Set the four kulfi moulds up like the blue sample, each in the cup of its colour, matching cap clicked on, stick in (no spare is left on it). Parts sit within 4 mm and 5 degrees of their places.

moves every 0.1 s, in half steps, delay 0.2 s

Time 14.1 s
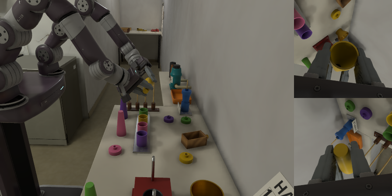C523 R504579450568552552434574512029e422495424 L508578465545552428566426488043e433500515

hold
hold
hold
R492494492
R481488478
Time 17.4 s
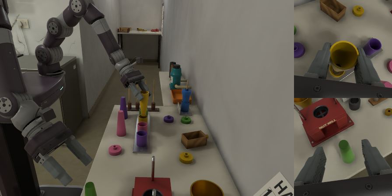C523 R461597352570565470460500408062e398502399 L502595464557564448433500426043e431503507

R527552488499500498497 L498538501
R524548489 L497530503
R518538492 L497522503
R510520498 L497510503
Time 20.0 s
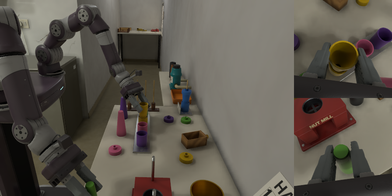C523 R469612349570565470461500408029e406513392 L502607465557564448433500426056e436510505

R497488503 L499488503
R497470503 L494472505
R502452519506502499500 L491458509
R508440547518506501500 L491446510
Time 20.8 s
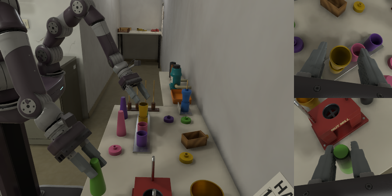C523 R472599364568571480455519413029e404500402 L499593467556564448435494424056e428500509

R530476627558512503500 L483468521458464547500
R528474628558512503500 L483474521455460551500
R526474627558514503500 L485476520455460551504
R526472628560514502500 L484476518455460551500
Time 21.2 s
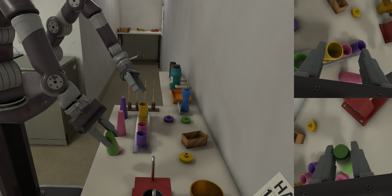C523 R479593394564576507444553436029e407492409 L496585471549565441470449419064e425494514

R528472628561512504500 L484474518455460551500
R529472629561512504500 L484474518455460551500
R528468628560512502500 L486474517457460550505
R527468626559512500500 L487474519457460550500
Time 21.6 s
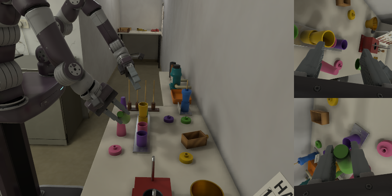C523 R485587421564570532437572470029e410490415 L493580475544560434517422440069e423492518

R526468618554510502500 L487472519456462548500
R523470606547510503500 L486474517459464545500
R519476586538508501500 L488478516467470539503
R513484560528506499500 L490482513475478528500
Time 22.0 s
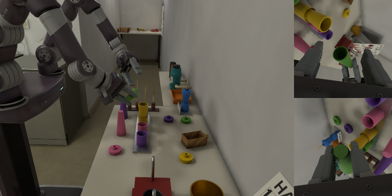C523 R490581444566556549434575503029e413490421 L490574479544553428557421476072e421490522

R507488536517502499500 L494488505485488515500
hold
hold
L498498501500500500500
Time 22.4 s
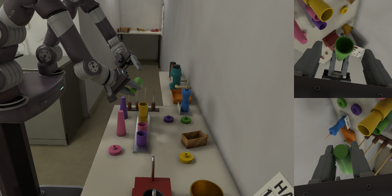C523 R492579451567551554434574511029e415491424 L489573480545551426566426488072e420490524

hold
hold
hold
hold
hold
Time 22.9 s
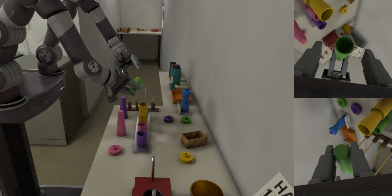C523 R492579451567551554434575511029e415491424 L489573480545551426566426488072e420490524

R497500499
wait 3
L504506481500500500496
L511514460500500500491
L517520449
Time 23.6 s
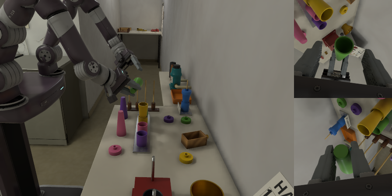C523 R492580451567551554434575511029e416491424 L490573479545551426566426488068e420490523

L518522446502498499497
L515518450
L511512460
L505506478
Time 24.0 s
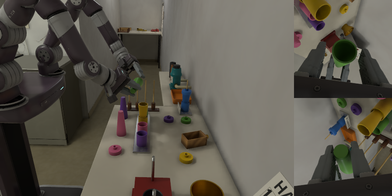C523 R492580450567551554434574511029e416491424 L494578467545552427566426488060e425494517

hold
hold
L496498502500500500480
hold
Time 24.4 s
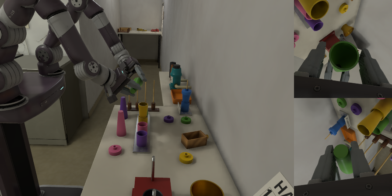C523 R492580450567551554434575511029e415491424 L495579465545552427566426488060e426495515

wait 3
L497500499500500500495
hold
hold
R499496503500502500526 L498498501
hold
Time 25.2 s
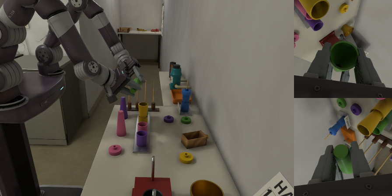C523 R492580450567551554434574511029e415491424 L495579465545552427566426488043e426495515

R498498501502500499500
hold
R497498497500500500500
R487492486
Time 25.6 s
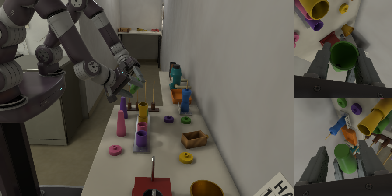C523 R492580450567551554434574512055e416491424 L495579465545552427566426488043e426495515

R477486473495496498500 L498498501501502497500
R468486468480484489500 L498492505509508491500
R464486472462470480500 L501486513519516483500
R467492484452460475500 L506482524531526471500
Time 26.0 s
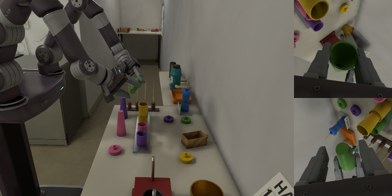C523 R487577445566553554438579499055e412489422 L495578466544553428562424482043e426495515

R473496494447456473500 L509480531542534462500
R478498501445454470500 L512484536547538457500
R481500502445454470500 L513488538545538458500
R482500504446456472500 L510494533537530466500
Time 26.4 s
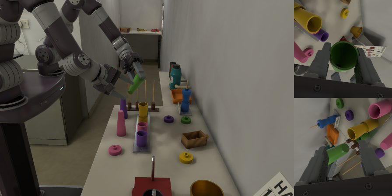C523 R482576443561559553461581456055e406487422 L497575471543562434535421449043e423492517

R483500505446456472500 L510500526533526472500
R485500505448456471500 L510506526536530469500
R487500506448456471500 L509514529542534462500
R486500508446456472500 L509522525543536459500
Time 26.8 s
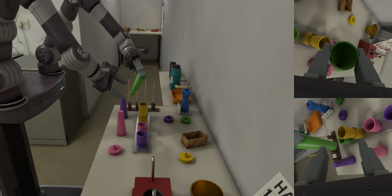C523 R478577444558566547503556417055e402485424 L500576479545570444497438421043e422491518

R485502507446456472500 L506526519544536461500
R485500507449458474500 L503526512539532465500
R487500506455462476500 L501524506532526468500
R489498505465470481500 L502532504533524466500
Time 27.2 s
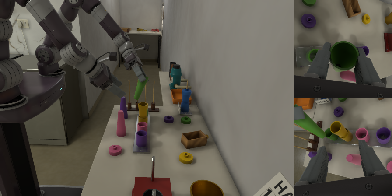C523 R476578445559571539540517410055e397484427 L502581482551572454463470412043e422492517

R494498505477482488500 L504538505535520460500
R496498502489492494500 L504534505522506466500
L502526505507492477500
L500514504502492486500
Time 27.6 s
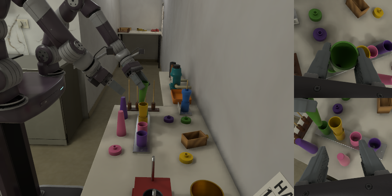C523 R475578446560571536551500414055e394485428 L503588483563568461450496413043e423496514

L499504503
L498498501500498500500
L498498501
hold
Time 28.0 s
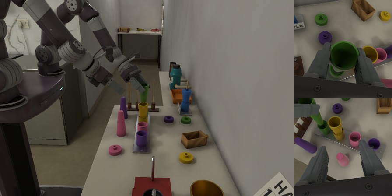C523 R475578446560571536551500414055e394485428 L503591483568565465454500411043e422499513

R496500502 L498500501
L498512501499500498500
R498498501 L498528501
L498542501499500498500
L498552501
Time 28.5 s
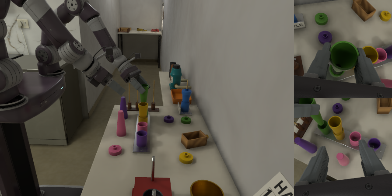C523 R475578446560571536551500414055e393485428 L503594483568564465454500411043e424501513

L498546501
L496536502
L496528502
L498522501
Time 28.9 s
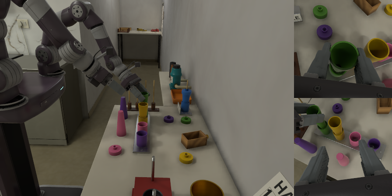C523 R475578446560571536551500414055e393485428 L503604483568564464454500411043e429508512

L498510501
hold
hold
L498500501500500500513
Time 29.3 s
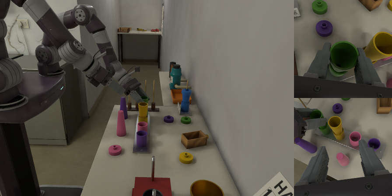C523 R475578446560571536551500414055e394485428 L503607483569564464454500411043e431510511

hold
hold
hold
R498490490500502500500 L496488500
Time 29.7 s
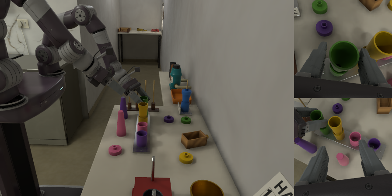C523 R475578446560571536551500414055e394485428 L503607483568564464454500411056e431510511

R496478471500508500500 L493472503
R495464450500514500500 L491458504
R495450430500520500500 L489446505
R494450428500520500500 L483442501500502500500
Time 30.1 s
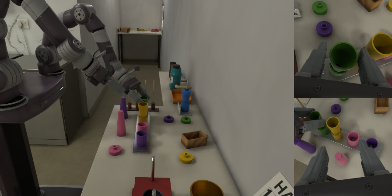C523 R475575442561571534548500412055e390483427 L502604484569564464454500411056e428506512

R494462443500516500500 L473446494500506500500
R498476466500510500500 L453460477501514502504
R498490486 L427480454501524502500
R498496496 L409496438500532500503
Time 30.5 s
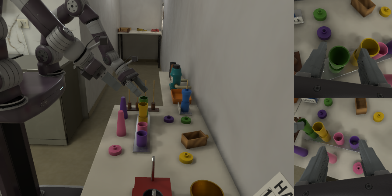C523 R474566428565571526537501407055e385480427 L498592483567564462451500413057e419498514

L402502432500534500500
L406508432501534502500
L419516435501534502500
L445520446498530501500
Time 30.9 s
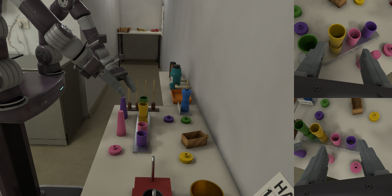C523 R474565427565571526536501407055e385480427 L477592468556565448431501427063e412495511

L477524462498522501500
L495520478498514501503
hold
hold
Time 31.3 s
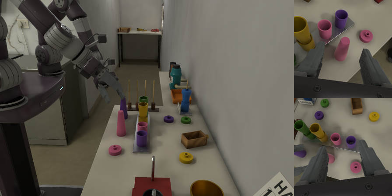C523 R474565427565571526536501407055e384480427 L470596459546564439420500440066e415498507

hold
L498500501
hold
hold
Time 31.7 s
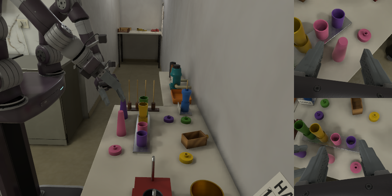C523 R474565427565571526536501407055e385480427 L470596459546564439420500440066e415498507

hold
hold
L507514490500500500495
L514534478500500500490
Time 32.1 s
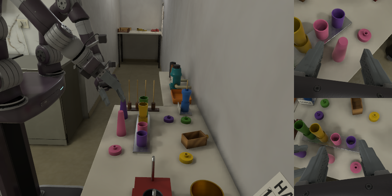C523 R474565427565571526536501407055e385480427 L471597459546564439420500440066e415498507

L521546469
L523548468500500500496
L520544471
L514534478
